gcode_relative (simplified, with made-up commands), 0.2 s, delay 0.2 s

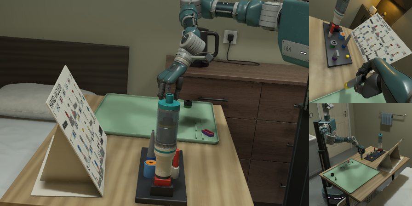R 506 -147 153, 0 0 -100, 97 25 0, 18, tips 15 29 125, 24 63 126, 6 62 125, -10 42 56, -22 42 51. Base. Camera 1275 1102 615, -47 -83 -31, -88 47 7

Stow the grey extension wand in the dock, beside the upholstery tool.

G91 G1 X35.1 Y29.2 Z1.0 A0.0 B0.0 C0.0 S2.7
M100 (thumb) 0.6 2.1 -1.7
M100 (index) -0.5 -2.1 -0.2
M100 (middle) 0.1 -1.2 -0.1
M100 (ring) 0.5 1.5 -1.5
